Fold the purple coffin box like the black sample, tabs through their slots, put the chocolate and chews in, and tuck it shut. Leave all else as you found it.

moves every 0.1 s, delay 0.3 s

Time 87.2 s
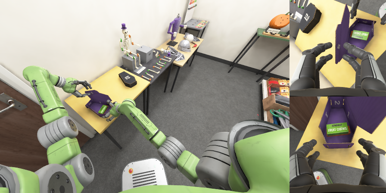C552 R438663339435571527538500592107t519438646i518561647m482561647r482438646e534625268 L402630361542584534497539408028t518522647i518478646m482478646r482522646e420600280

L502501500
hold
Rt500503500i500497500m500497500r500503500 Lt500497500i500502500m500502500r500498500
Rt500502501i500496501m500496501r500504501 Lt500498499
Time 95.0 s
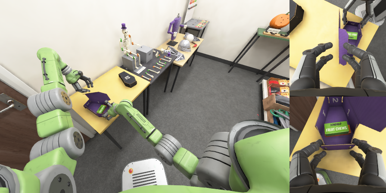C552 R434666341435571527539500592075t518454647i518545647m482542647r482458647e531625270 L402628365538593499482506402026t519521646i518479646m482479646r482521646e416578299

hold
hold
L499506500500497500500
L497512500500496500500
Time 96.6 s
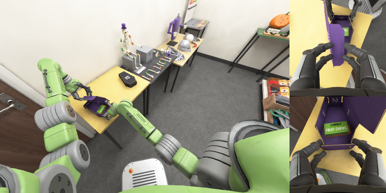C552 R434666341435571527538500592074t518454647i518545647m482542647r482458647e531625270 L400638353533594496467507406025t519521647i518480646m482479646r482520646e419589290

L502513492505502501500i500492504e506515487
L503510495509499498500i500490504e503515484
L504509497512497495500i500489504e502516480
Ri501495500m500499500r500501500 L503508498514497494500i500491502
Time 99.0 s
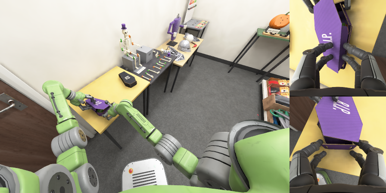C552 R434666341435571528539500592077t518455647i518547647m482542647r482459647e530625271 L402654349530592523452536420025t518521646i518480646m482480646r482520647e426612274

Ri501495500 L502501500488502511500t500498500i500502500m500503499r500496499
Ri501495500 L502502500488502512500i500499501r500498500
Ri501495500 L503502500489501513500t500500501m500500501r500499500
Ri501495500m500501500r500499500 L503504499490501514500
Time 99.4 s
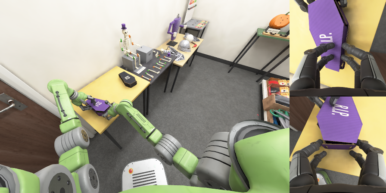C552 R434666341435571528539500592077t518454647i518547646m482541647r482459647e530625270 L401656348519597513446521419016t518518645i518485645m482483645r482516645e429612275

Ri501495500 L503505500491501513500t500502500i500496501m500499501r500502500
Ri501495500 L502504500494500508500t500504501i500493502m500495502r500505501
Rt500502500i501493500m500498500r500501500 Li500492502m500493502r500505501
Rt500503500i501490500m500496500r500503500 Li500492502
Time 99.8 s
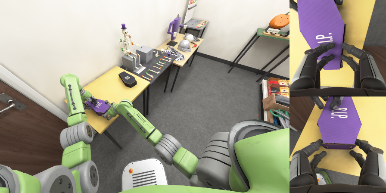C552 R434666341435571528539500592077t518454647i518547646m482542647r482459647e530625270 L401657348502600500442501418017t518518646i518485645m482484645r482516645e432611279

Rt500504500i501491500r500504500 Li500492502m500492502
Rt500503500i501492500m500499500r500502500 Lm500492502
R501499500500500500500i501492500 L501499500i500493502
Ri501492500 Li500493502m500493502
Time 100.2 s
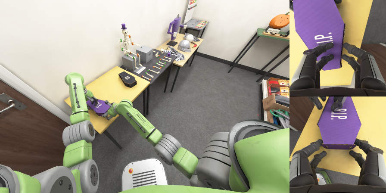C552 R434666341435571528539500592076t519455647i518547647m482540647r482460647e530625270 L401657348497600496443495418024t518521647i518482646m482482645r482520646e433610281

Ri501493500 Lm500494502
Ri501493500
Ri501493500 L501501499m500496501
Rt500502500i501494500m500501500r500499500 Lm500497501
Ri501495500m500502500r500498500 L502504499i500498501
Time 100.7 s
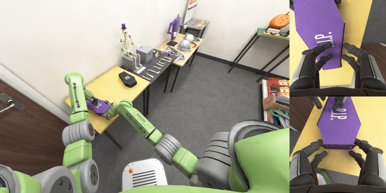C552 R434666341435571528539500592076t519455647i518547647m482539647r482461647e530625270 L401657348497600496443495418029t518521647i518476647m482477647r482521646e433610281

Ri501495500 L502505499i500499501m500498501
Rt500501500i501495500m500502500r500498500 L502505498
L502505498i500499501
Ri501496500 Lm500498501
Rt500502500i501495500
Ri501497500 L502503498i500499501
Rt500501500i500499500 L501496498
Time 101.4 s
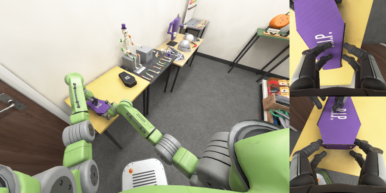C552 R434666341435571528539500592077t519454647i518547647m482542647r482459647e530625270 L401657349497600497443496418028t518522647i518478647m482478647r482521646e433610281

Rt500499500i500501500 L501486498499501501500t500503500i500496501m500494501r500504500
Rt500498500i500502500m500502500r500498500 L501472499i500497500m500496500
Rt500499500i500501500m500501500r500499500 L502463499500500500500i500498499m500499499
Rt500499500i500501500m500502500r500498500 L502460499t500504500i500497499m500498499r500504500
R502499498t500497500i500503500m500505500r500495500 L501460499i500498499m500499499
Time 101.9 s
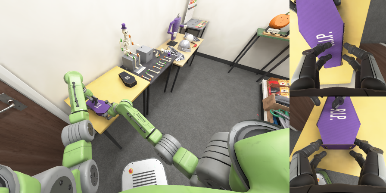C552 R434666341435571528539500592078t519453647i518547647m482542647r482459647e530625270 L402653348497600496442495418031t518523647i518476648m482475648r482522646e434609281

R505495497t500491500i500509500m500512500r500487500 L501461499t500506500i500495500m500495500r500506500
R510489495t500497500i500503500m500506500r500494500 L501466499t500503500i500498500m500498500r500503500
R515483493t500494500i500506500m500508500r500492500e504500497 L501480499t500506499i500494500m500494500r500506500e500479502
R518479492t500491500i500509500m500510500r500490500 Lt500502500i500497500m500497500r500503500
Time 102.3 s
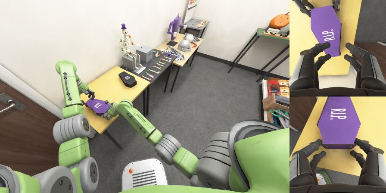C552 R434666341435571528539500592083t519451647i518550647m482545647r482455647e530625270 L402636348497600496443495418038t518527647i518473646m482473647r482527646e433598282

R518472491t500484500i500515500m500515500r500484500 Lt500506500i500493500m500493500r500507500
R517467491t500488500m500513500 Lt500503500i500497500m500496500r500504500
R516465492t500495499i500505499 Lt500507500i500492500m500492500r500508500
R514470493 Lt500502500i500497500m500497500r500503500
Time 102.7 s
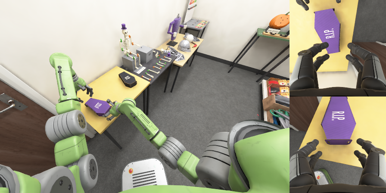C552 R440659338435571528539500592103t519441647i518559647m482557647r482443647e534625267 L402630348497600496443495418048t518532647i518468647m482468647r482532646e433589282

R508482496t500501500 Lt500507500i500492500m500493500r500507500
hold
R501500499
hold
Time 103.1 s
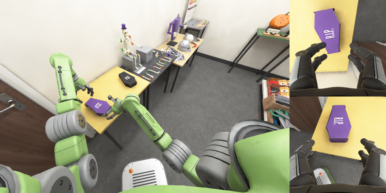C552 R446645335435571528539500592118t519433646i518567646m482568647r482433647e538622264 L402630348497600496443495418060t518538647i518462647m482462647r482538647e433589283

hold
Lm500499500r500501500
hold
hold
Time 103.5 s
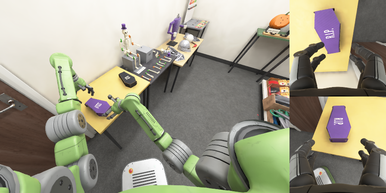C552 R447645335435571528539500592118t519433647i518567646m482568647r482433647e539621264 L402630348497600496443495418070t518543647i518457647m482457647r482543646e433589282

hold
hold
hold
hold
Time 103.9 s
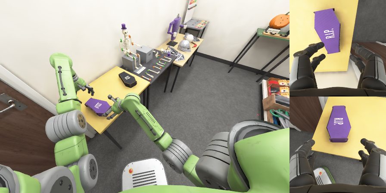C552 R447645335435571528539500592118t519433647i518567646m482568647r482433647e538621264 L402630348497600496443495418070t518543647i518457647m482457647r482543646e433590283

hold
hold
hold
hold
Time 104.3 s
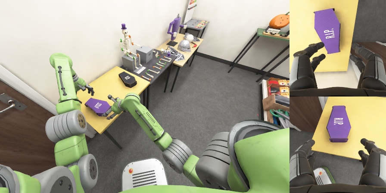C552 R447645335435571528539500592118t519433647i518567646m482568647r482433647e538621264 L402630348497600496443495418070t518543647i518457647m482457647r482543646e433589282

done
